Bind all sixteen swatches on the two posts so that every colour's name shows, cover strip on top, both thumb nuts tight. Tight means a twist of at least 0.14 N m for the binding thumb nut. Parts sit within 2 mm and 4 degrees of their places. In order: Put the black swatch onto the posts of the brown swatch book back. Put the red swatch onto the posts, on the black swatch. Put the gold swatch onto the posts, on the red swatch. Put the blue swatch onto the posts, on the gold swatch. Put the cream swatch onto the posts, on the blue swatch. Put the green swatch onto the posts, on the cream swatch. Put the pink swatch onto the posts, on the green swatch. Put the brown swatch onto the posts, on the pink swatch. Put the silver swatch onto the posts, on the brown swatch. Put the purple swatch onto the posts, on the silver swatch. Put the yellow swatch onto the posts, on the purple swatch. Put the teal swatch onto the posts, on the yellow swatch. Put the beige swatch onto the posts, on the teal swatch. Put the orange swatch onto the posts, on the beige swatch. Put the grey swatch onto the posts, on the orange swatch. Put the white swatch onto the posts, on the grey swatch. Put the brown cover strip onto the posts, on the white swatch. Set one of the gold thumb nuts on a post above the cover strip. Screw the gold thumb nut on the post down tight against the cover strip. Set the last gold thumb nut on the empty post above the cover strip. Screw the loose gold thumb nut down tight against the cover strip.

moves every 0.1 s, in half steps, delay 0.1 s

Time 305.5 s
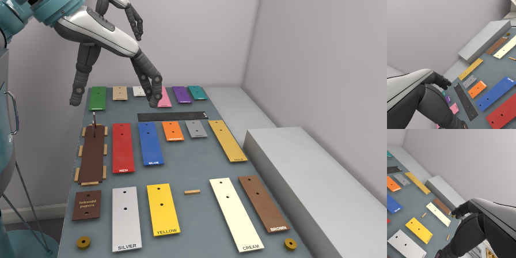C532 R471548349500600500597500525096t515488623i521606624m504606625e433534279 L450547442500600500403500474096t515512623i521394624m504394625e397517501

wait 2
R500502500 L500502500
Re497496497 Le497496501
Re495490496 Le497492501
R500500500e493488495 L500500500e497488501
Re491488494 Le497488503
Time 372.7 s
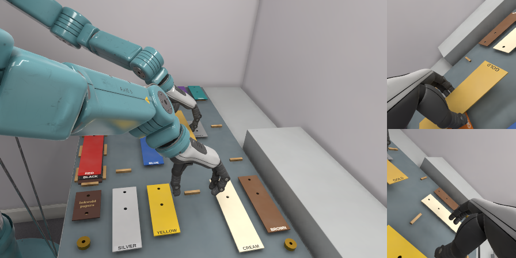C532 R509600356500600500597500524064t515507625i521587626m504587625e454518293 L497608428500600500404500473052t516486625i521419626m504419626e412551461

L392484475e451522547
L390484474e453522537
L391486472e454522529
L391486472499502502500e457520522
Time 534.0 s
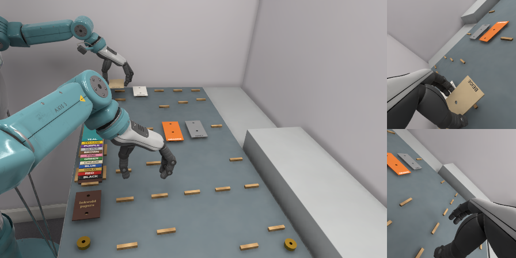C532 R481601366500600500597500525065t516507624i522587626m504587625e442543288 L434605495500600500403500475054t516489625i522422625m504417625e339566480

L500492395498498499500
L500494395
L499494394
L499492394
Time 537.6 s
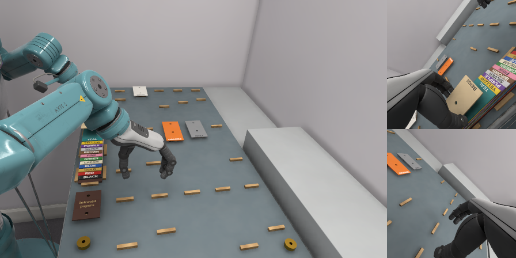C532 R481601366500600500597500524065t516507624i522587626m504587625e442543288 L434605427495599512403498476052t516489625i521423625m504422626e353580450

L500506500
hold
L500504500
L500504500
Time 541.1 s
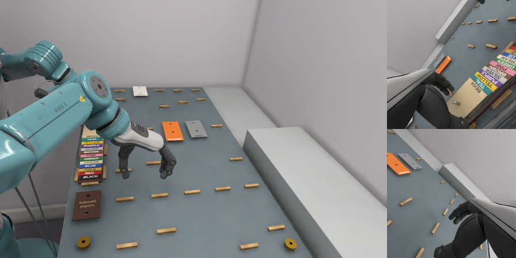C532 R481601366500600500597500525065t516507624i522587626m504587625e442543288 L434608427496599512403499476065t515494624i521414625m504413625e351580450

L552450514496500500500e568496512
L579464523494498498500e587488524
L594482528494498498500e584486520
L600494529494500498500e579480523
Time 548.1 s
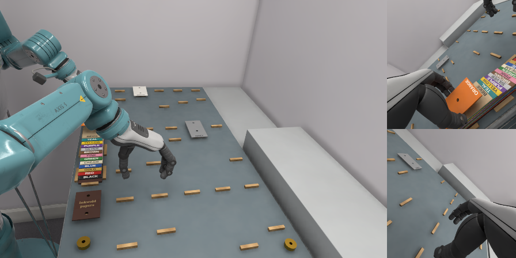C532 R481601366500600500597500525065t516507624i522587626m504587625e442543288 L433604428500600500403500474052t516486625i521420625m505419625e354575467

L501502498511500500500
L501502498511502500500
L499502497510502502500
L498504499
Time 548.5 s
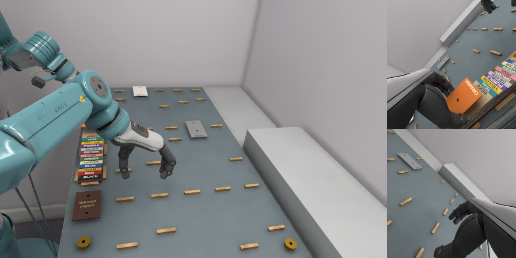C532 R481601366500600500597500525065t516507624i522587626m504587625e442543288 L433604428500600507403502475052t516486625i521420625m505419625e356576466

L500506500
L500506500
L500506500
L500504500
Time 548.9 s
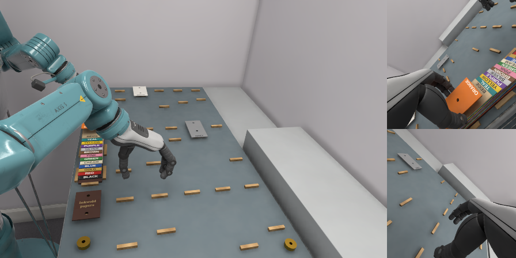C532 R481601366500600500597500525065t516507624i522587626m504587625e442543288 L433605428500600508403502475052t516486625i521420625m505419625e356576465

L500504500
L500504500
L500504500
hold
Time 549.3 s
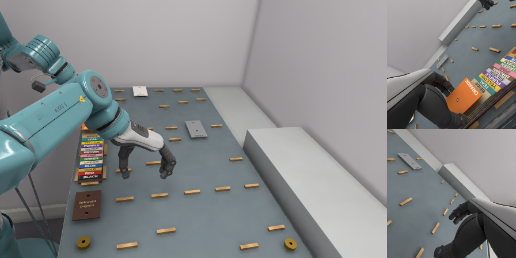C532 R481601366500600500597500525065t516507624i522587626m504587625e442543288 L433606428500600508403502475052t516486625i521420625m505419625e356576465

hold
hold
L500506500
L500510500
L500512500
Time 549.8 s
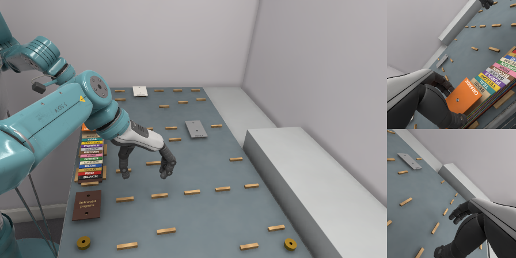C532 R481601366500600500597500525065t516507624i522587626m504587625e442543288 L433607428499600508403501475052t516486625i521420625m505419625e355576465

L500512500
L500512500
L500512500
hold
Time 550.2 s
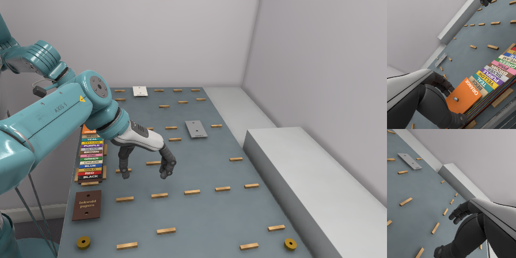C532 R481601366500600500597500525065t516507624i522587626m504587625e442543288 L433610428500600508403502475052t516486625i521420625m505419625e355576465

hold
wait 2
Lt500498500i500503500m500502500
Lt500501500i500501500m500501500
Li500499500m500499500
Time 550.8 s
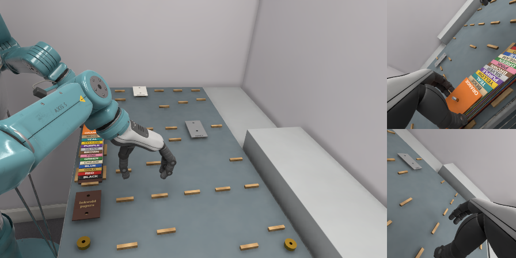C532 R481601366500600500597500525065t516507624i522587626m504587625e442543288 L433610428500600508403502475053t516487625i522420626m505419626e354576465

Lt500501500i500498500m500498500
Lt500501500i500497500m500497500
Lt500502500i500497500m500497500
Lt500505500i500495500m500495500
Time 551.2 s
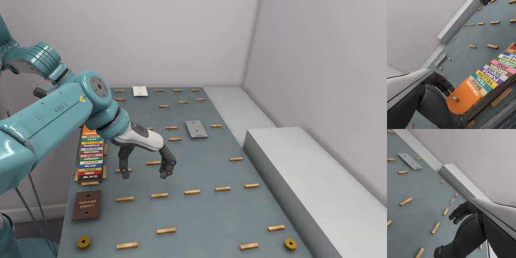C532 R481601366500600500597500525065t516507624i522587626m504587625e442543288 L433611428500600508403502475057t516489625i522417626m505417626e354576465

L500498500t499504500
L500484500m500498500
L504468501e515498506
L517454505
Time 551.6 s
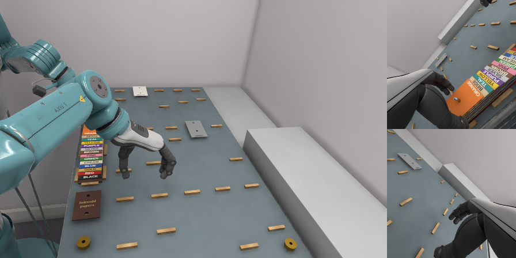C532 R481601366500600500597500525065t516507624i522587626m504587625e442543288 L433608428500600508403502475065t515493625i522413626m504413626e355576465

L537450510
L566468517498500499500
L589490524
L601504527498500499500
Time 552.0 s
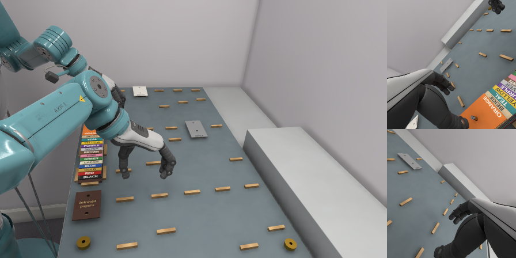C532 R481601366500600500597500524065t516507624i522587626m504587625e442543288 L443600431500600507403502475065t515493625i522413626m504413626e363576465

L605510528496500500500
L607512529e569480499
L607510529496500499500e570476497
L604510530e569474493
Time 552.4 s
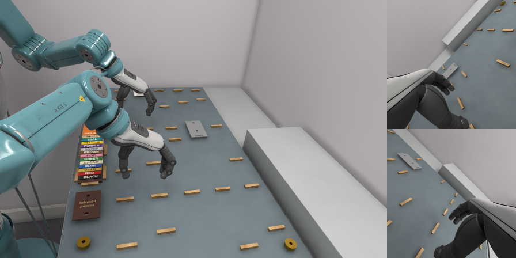C532 R481601366500600500597500524065t516507624i522587626m504587625e442543288 L466602437499600505403500475065t515493625i522413626m504413626e379573464

L604512530496500499500
L607512529
L605512528497502497500
L601510527497502497500
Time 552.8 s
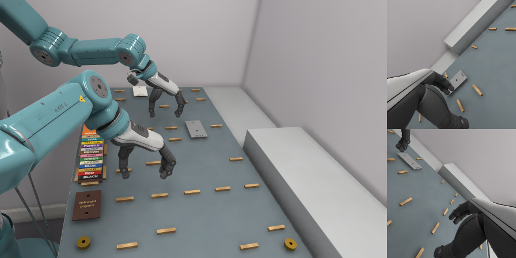C532 R481601366500600500597500524065t516507624i522587626m504587625e442543288 L488605443499600503403499475065t515493625i522413626m504413626e395566461

L597510527497500497500
L583514524
L565518519498500499500
L541520512
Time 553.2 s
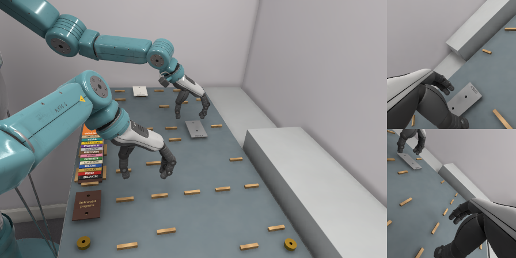C532 R481601366500600500597500524065t516507624i522587626m504587625e442543288 L507607448499600501403499475065t515493625i522413626m504413626e411555455

L519522505499500497500
L507518503
hold
hold
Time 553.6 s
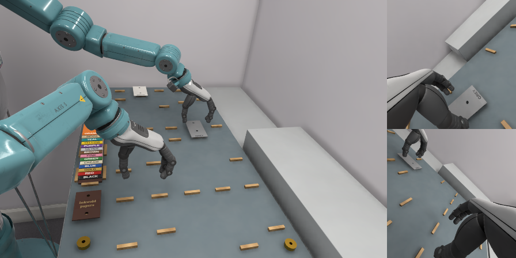C532 R481601366500600500597500525065t516507624i522587626m504587625e442543288 L512611449500600499403500476065t515493625i522413626m504413626e417548450

hold
R500498500 L499498502
Re503504499 Le497510507
R500498500e505510498 Le496524511
Re508516497 Le496534516
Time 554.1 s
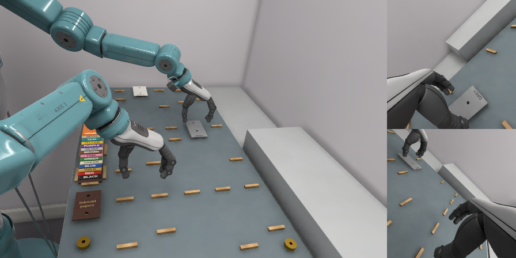C532 R481600366500600500597500525065t516507624i522587626m504587625e442543288 L511611449500600500403500476065t515493625i522413626m504413626e417549451

Re510520497 Le496538516
R500500500e510518497 L500500500e497534514
R500502500e507514498 L500502500e499526508
Le500512504
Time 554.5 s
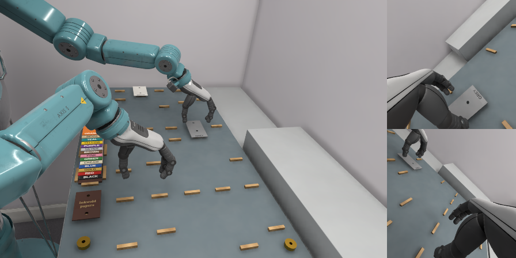C532 R481601366500600500597500525065t516507624i522587626m504587625e444547287 L512611449500600500403500476065t515493625i522413626m504413626e416557454

hold
L500498500
hold
hold
L500514500
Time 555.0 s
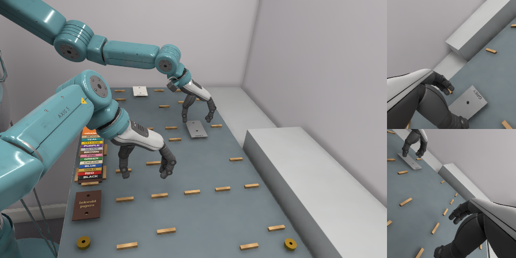C532 R481600366500600500597500525065t516507624i522587626m504587625e444548287 L512611449500600500403500476065t515493625i522413626m504413626e416558455

L498526499
L499532497
L499532497
L501528498
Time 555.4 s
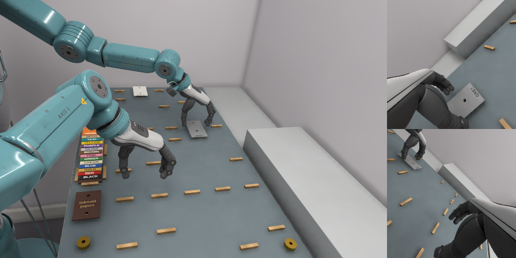C532 R481601366500600500597500525065t516507624i522587626m504587625e444548287 L511615449500600500403500476065t515493625i522413626m504413626e416559453

L500522500
L500512500
hold
hold
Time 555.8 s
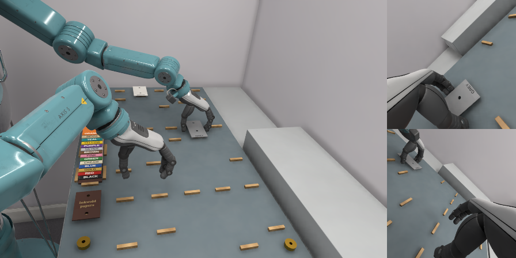C532 R481601366500600500597500525065t516507624i522587626m504587625e444548287 L511620449500600500403500476065t515493625i522413626m504413625e417558452

Lt501492500i500506500m500503500
Lm499505500
Lt501492500i500506500
Lt501491500i500505500
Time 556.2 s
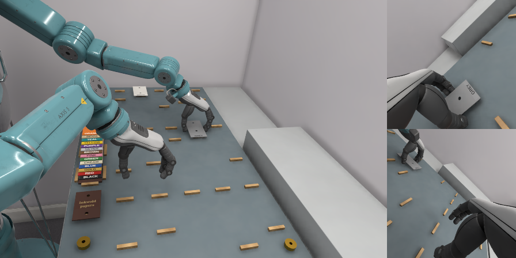C532 R481601366500600500597500525065t516507624i522587626m504587625e444548287 L511620449500600500403500476057t516489625i522418626m504415625e416559452

Lt501491500i499505500m500503500
Li499505500
Li499505500
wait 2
L500488500
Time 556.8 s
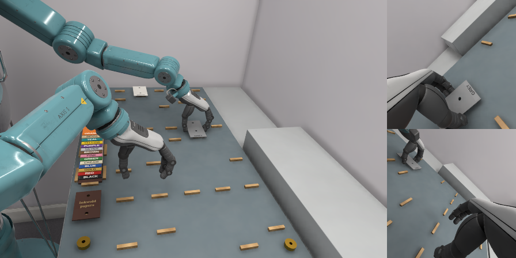C532 R481601366500600500597500525065t516507624i522587626m504587625e444548287 L511620449500600500403500476053t516487625i521420626m504418626e417558452

L497470501
L490452498m500502500
L474444494m500503500
L445452487
